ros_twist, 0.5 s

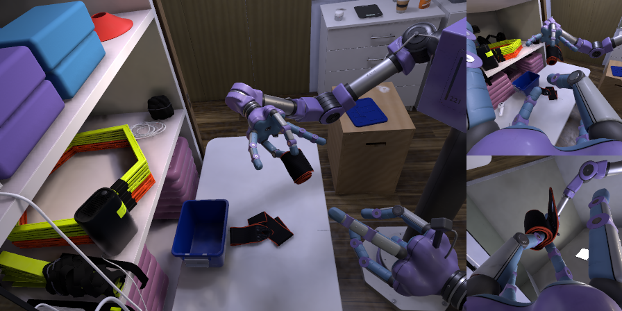R 677 -187 516, 4 98 -18, -25 19 95, 4, tips 0 -12 181, 123 0 175, 0 12 181, -116 0 177. L 718 94 535, 1 -98 -19, -79 -12 60, 24, tips 0 22 179, 146 0 157, 0 -22 179, -146 0 157. Camera 1078 303 1140, -30 -66 -69, -83 54 -15

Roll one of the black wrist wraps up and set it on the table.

right_twist: {linear: {x: -0.065, y: -0.223, z: -0.189}, angular: {x: -0.19, y: -0.30, z: -0.06}}
right_gripper: {position: 0.000}
right_thumb: {thumb_x: 0.000, thumb_y: 0.000, thumb_z: 0.000}
right_index: {index_x: 0.000, index_y: 0.000, index_z: 0.000}
right_middle: {middle_x: 0.000, middle_y: 0.000, middle_z: 0.000}
right_ring: {ring_x: 0.000, ring_y: 0.000, ring_z: 0.000}
left_twist: {linear: {x: 0.000, y: 0.006, z: 0.000}, angular: {x: 0.00, y: 0.00, z: 0.00}}
left_gripper: {position: 0.024}
left_thumb: {thumb_x: 0.000, thumb_y: 0.000, thumb_z: 0.000}
left_index: {index_x: 0.000, index_y: 0.000, index_z: 0.000}
left_middle: {middle_x: 0.000, middle_y: 0.000, middle_z: 0.000}
left_ring: {ring_x: 0.000, ring_y: 0.000, ring_z: 0.000}
